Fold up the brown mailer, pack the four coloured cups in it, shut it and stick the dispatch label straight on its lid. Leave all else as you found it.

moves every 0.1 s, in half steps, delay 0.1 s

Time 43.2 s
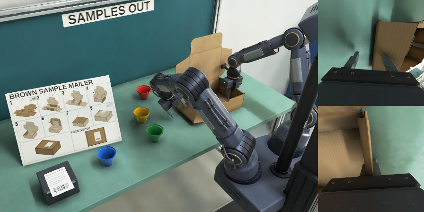C536 R595728586499600500586501551009e644622545 L525716542545585527573448544069e525630462

L584466548515500476500
L584480548510500483500
L577490544
L557498534498500506500
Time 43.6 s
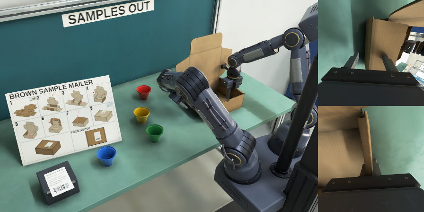C536 R595728586499600501586500551009e644622545 L541709552557574534564433538069e524630464

L541506522491500516500
L528510516485500524500
L523514512482500529500
L517516510482500531500
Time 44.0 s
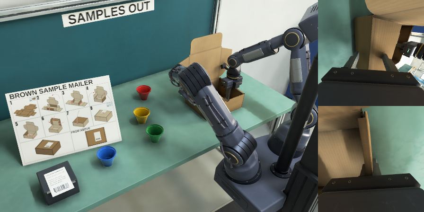C536 R595728586499600501586500551009e644622545 L551710558551581530569441542069e528628470

L513516507481500533500
L508514503480500535500
L504514501479500536488
L504514501479500536500
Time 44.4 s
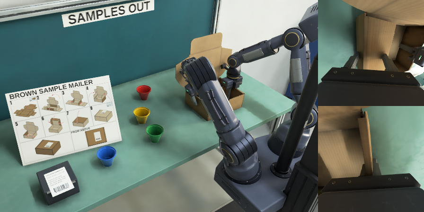C536 R595728586499600500586500551009e643622545 L553713559531593518580464548070e534626477

L504514501480500535477e526502546
L503514500482500531500
L503514500486500527473
L506516502490500517500
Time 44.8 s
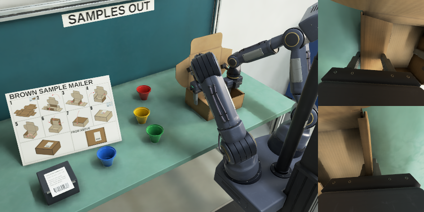C536 R595728586499600500586500551009e644622545 L553715559509600505585490551059e540626486

L504522501495502511500
L498534496494502508500
L495540494495502506500
L494542491
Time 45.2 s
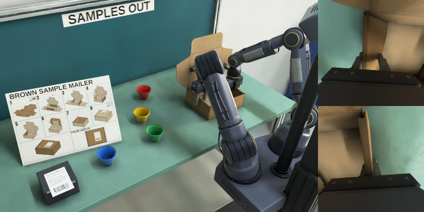C536 R596728586499600500586500551009e644622545 L551718558494600497586506551041e543627491

L494534491
L496520492
hold
hold
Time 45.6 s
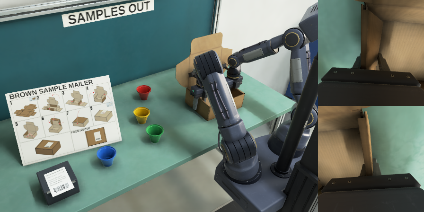C536 R596728586499600500586500551009e644622545 L550725557493600496586508551039e542628492

hold
L498502496500500500490
L496502495500500497490
L492502494500500497490
L490502493501500498500
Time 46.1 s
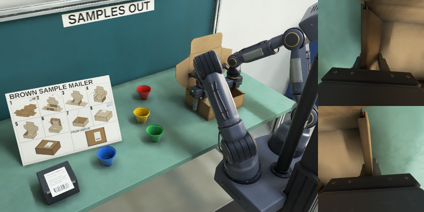C536 R595728586499600500586500551009e643622545 L549725557494600496586507551038e542628492

L489500492502500497463
L489500492501498498500
L490502493501498498500
R500506497500500500500 L495504494500500500500
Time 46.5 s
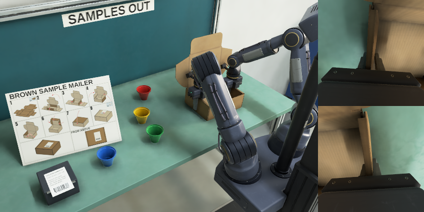C536 R595728585499600500586501551009e643622545 L548724556499600499586501551018e540627489

L496502495500500500500
L501502498501500498500
L503502500
hold
hold
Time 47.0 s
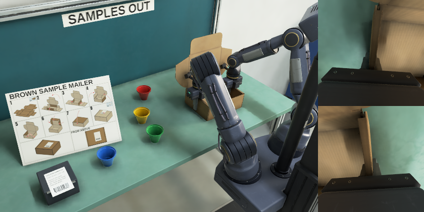C536 R595728586499600500586500551009e643622545 L547725556500600500586500551009e539627488

L503510500501500498506
L503518500
L503526500
L503534500
L503532500
